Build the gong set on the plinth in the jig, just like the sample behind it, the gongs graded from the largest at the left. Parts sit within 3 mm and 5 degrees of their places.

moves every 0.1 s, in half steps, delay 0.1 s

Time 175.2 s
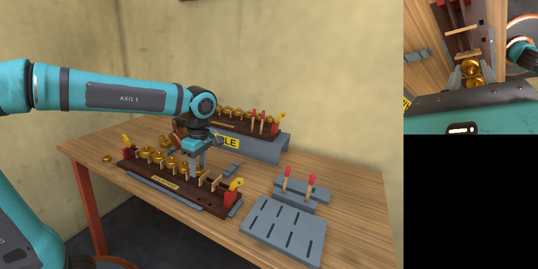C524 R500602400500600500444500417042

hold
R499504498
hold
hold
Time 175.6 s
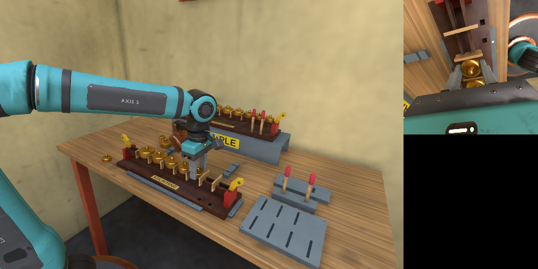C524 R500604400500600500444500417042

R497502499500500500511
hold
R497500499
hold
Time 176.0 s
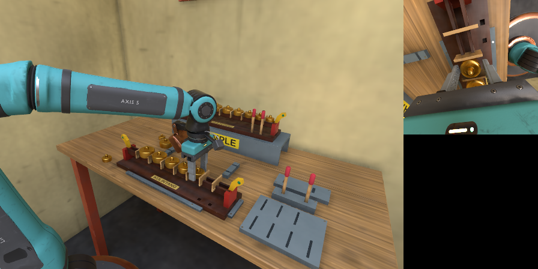C524 R500605400500600500444500417053

R497488499
R499474498
R494454507
R488434523
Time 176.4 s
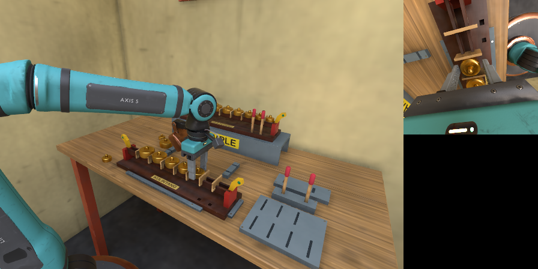C524 R500602400500600500444500417053

R475430552500500500527
R460440583
R448458607
R441474621
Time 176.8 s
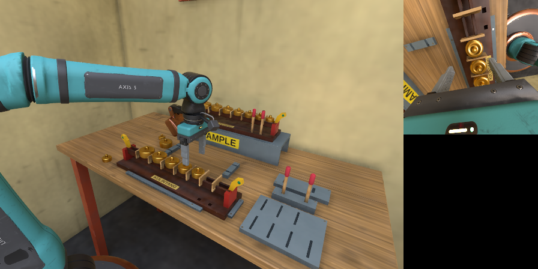C524 R496592409500600500443500418080

R439486627
R436496630
R436504630
R436510630
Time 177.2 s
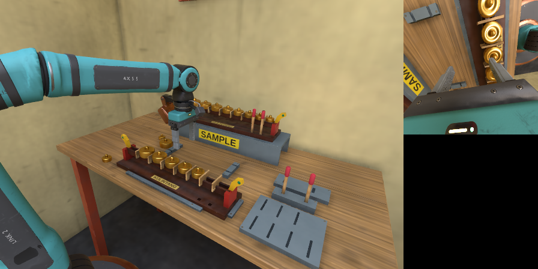C524 R485590433500600499443499418080

R436516628
R438520629
R437524627
R439528627
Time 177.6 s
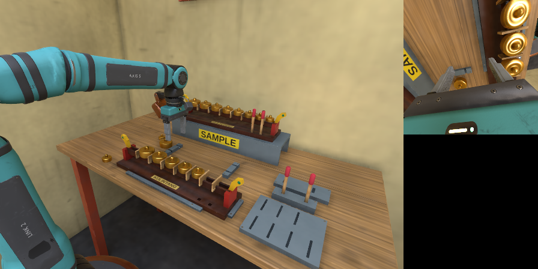C524 R475593454500600499443499418080

R439534627
R440542624
R443548616
R450554600
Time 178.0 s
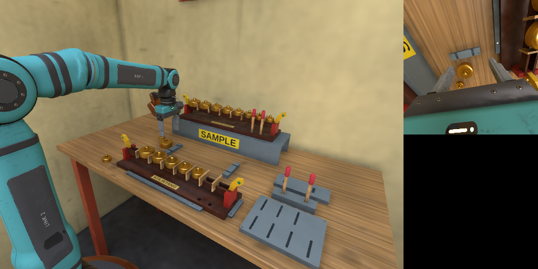C524 R465600475500600499443499418080

R461554576
R477552547
R488540523
R496524506
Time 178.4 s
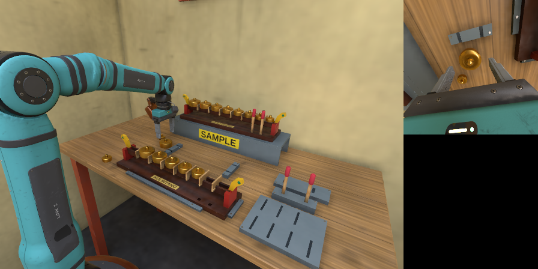C524 R460608485500600499443500418080

R498510501
hold
hold
hold
hold
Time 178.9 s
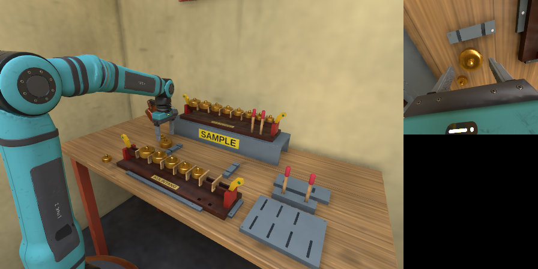C524 R460610485500600500444500417080

hold
hold
R500496496
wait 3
R499506498
R497516499
R497532499
